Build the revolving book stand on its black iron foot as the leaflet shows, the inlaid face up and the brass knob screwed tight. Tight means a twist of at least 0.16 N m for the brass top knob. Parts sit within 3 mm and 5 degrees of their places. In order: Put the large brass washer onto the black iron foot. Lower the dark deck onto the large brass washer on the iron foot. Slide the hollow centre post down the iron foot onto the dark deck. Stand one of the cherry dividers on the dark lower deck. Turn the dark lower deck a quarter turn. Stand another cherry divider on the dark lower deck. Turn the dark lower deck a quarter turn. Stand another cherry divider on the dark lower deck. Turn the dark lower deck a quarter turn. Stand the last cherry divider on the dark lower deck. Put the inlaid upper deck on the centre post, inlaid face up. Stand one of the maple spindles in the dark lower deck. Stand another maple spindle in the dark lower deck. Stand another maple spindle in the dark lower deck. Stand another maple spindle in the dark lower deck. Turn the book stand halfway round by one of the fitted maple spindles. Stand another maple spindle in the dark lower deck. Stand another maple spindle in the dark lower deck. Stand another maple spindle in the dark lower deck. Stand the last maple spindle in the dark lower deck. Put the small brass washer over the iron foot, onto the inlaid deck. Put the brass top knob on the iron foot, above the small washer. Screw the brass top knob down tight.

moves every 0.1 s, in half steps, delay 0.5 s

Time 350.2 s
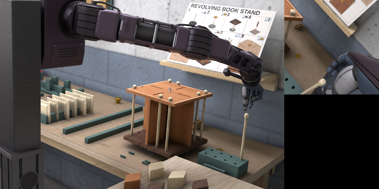C516 R604612618499600501549500587026t512520604i520559605m506559605r492534556l482532550e542549560

R495530508
R494530504500498498500
R496528500
R496522500
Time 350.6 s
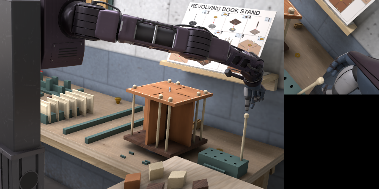C516 R604612618500600500549500587026t512520604i520559605m506559605r492534556l482532550e542550561

R498512500
R496504500
hold
Rt500504500i500496500m500495500
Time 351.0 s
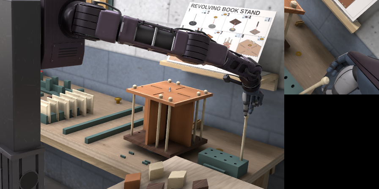C516 R604618620500600500548500588026t512520604i520559605m506559605r492534556l482532550e541554564

hold
Rt500504500i500496500m500495500
Rt500504500i500496500m500495500
Ri500496500m500495500
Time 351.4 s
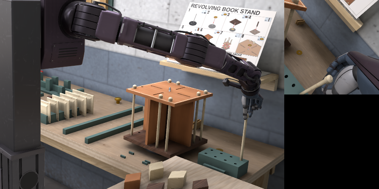C516 R604620620501600500548500588026t512520604i520559605m506559605r492534556l482532550e541555565

Rt500504500i500496500m500495500
Rt500499500i500496500m500495500
Ri500495500m500499500
Ri500495500
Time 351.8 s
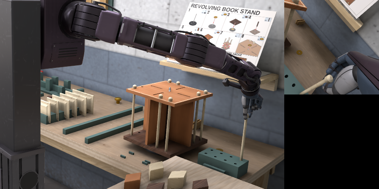C516 R604620619501600500548500587016t513525604i520554605m506553605r492534556l482532550e541555565

Ri499495500
Rt500504499i499499499m500498499
Rt501509498i499498499m499496499r500500498l500501499
Rt501508498i499499499l501500498
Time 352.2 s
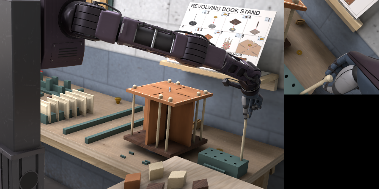C516 R604620619501600500548500587012t513524605i520549605m506549606r492534556l482532550e541555565

Rr500500497
Rt501507498i499497498m500497498l500500498
Rt501508498i499495498m500496498r500500498l500500498
Rr500500498l500500498
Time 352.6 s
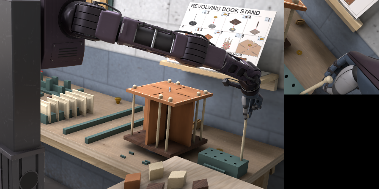C516 R604620619501600500548500587011t512525604i520548605m505548605r492534555l482533550e541555565

Rr500500498l501501498
R496486500t500508498i500496499r500500498
R496466502
R496444502r500500498l500500498
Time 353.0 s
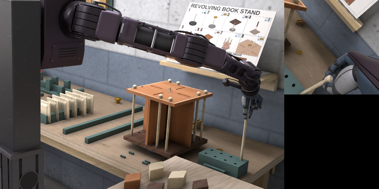C516 R604620619501600500548500587009t513526604i520548605m505547605r492534552l482533546e541555565

R496432500e511452479
R486422507
R471414514r500501499l500501499
R453408519
R442404524t500509498i499496498
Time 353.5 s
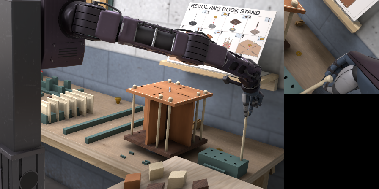C516 R604615620501600500549500587009t512526604i520548605m505548605r492534550l483534545e542552562

R436402527t501510497i498495498m500495498r499501499l500501500
R434404531t501511497e492432478
R430406533m500494497e491436485
R428408535500500500500i499494498r500501499
